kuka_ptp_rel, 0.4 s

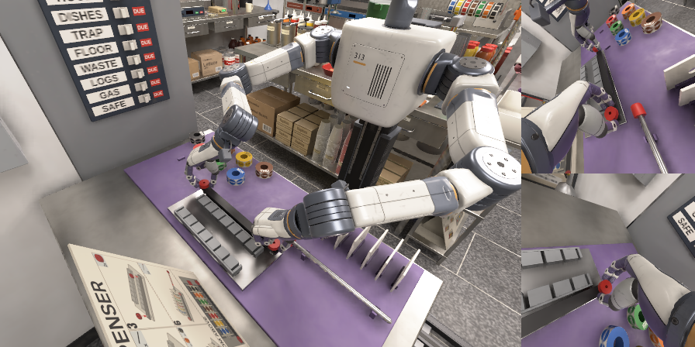R joints 71 25 -76 83 35 -102 99, 651 -171 60, 0 -1 -100, 66 -75 1, 27, tips 17 26 125, 24 67 125, 7 68 126, -10 43 56, -22 42 51. L joints 75 27 -76 61 106 -68 -58, 652 109 61, 0 0 -100, -12 99 0, 27, tips 16 -25 125, 24 -67 125, 5 -67 126, -10 -42 56, -22 -42 51. Torso joints 716. Base. Camera 930 323 568, -55 -53 -65, -71 70 4

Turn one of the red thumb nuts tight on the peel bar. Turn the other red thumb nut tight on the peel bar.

R: PTP_REL {A1 0.02, A2 9.92, A3 -1.24, A4 7.67, A5 5.55, A6 22.11, A7 -27.85}
R: GRIP(33.1)
R: SET_thumb({thumb_x -1.3, thumb_y -0.2, thumb_z -1.0})
R: SET_index({index_x -0.1, index_y 0.3, index_z 0.0})
R: SET_middle({middle_x -0.1, middle_y -1.0, middle_z -1.1})
R: SET_ring({ring_x 0.6, ring_y -2.2, ring_z 9.2})
R: SET_little({little_x 0.7, little_y -2.5, little_z 6.9})
L: PTP_REL {A1 2.05, A2 6.86, A3 -7.48, A4 17.96, A5 -23.93, A6 15.22, A7 52.48}
L: GRIP(32.6)
L: SET_index({index_x 0.2, index_y -1.0, index_z -0.2})
L: SET_middle({middle_x 0.0, middle_y -1.4, middle_z 0.0})
L: SET_ring({ring_x 0.2, ring_y 0.6, ring_z 3.9})
L: SET_little({little_x 0.6, little_y 2.0, little_z 5.0})
